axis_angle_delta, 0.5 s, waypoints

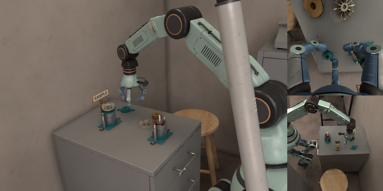R 610 -15 80, 0 1 -100, 38 92 1, 46, tips 0 -31 133, 27 15 132, -27 15 132. Base. Camera -290 747 624, 67 -63 -40, -70 -71 -6

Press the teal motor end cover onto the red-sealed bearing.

position: 9.0 -2.1 -1.8; rotation: -0.16 -0.37 -0.92 2.0; gripper: 4.6; thumb: 0.0 0.1 -0.1; index: 0.0 0.0 0.0; middle: 0.0 0.0 -0.1
base: 0.0 0.0 0.0
